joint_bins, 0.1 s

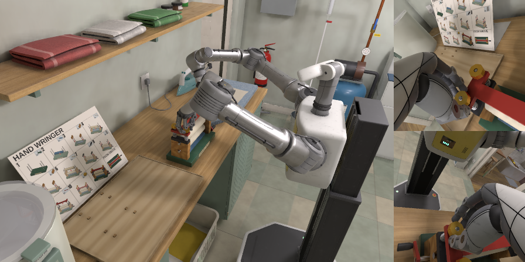R joints 94 56 -66 93 141 -96 -79, 556 -143 1058, 0 -1 -100, -80 60 0, 22, tips 15 31 135, 26 70 136, 6 68 136, -11 43 71. L joints 118 49 -95 122 94 -99 144, 575 106 1057, 0 0 -100, -60 -80 0, 23, tips 15 -30 135, 26 -68 136, 7 -69 136, -11 -44 71. Torso joints 624. Base. Camera 164 1111 1747, 28 -79 -54, -93 -35 3

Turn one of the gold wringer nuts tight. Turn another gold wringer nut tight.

128 131 127 132 127 136 138 14 128 133 127 127 125 127 128 126 127 128 128 126 127 132 129 132 122 132 119 15 129 123 126 128 131 127 128 131 127 128 128 127 128 128 128 128
